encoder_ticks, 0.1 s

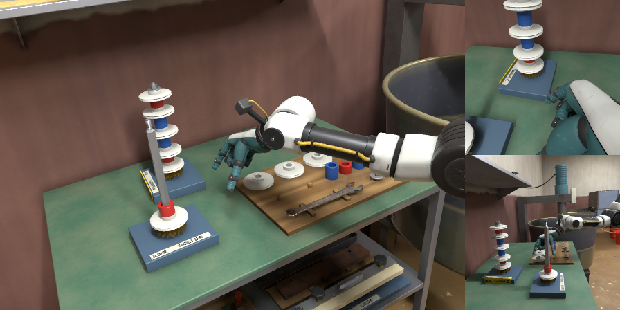R joints 27 8 69 5 -45 54, 653 -286 101, 42 44 -80, 73 -68 0, 65, tips 15 -8 124, 15 101 125, 7 43 74, -10 40 66, -21 39 60. Torso joints 412. Base. Camera 245 372 544, 44 -77 -46, -89 -45 -10
2356,2137,2835,2105,1533,2660,65,15,-8,124,15,101,125,7,43,74,-10,40,66,-21,39,60,412,0,0,2048

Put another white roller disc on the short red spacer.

2329,2179,2835,2041,1522,2754,65,15,-7,124,15,101,125,7,43,74,-10,40,65,-21,39,60,412,0,0,2048
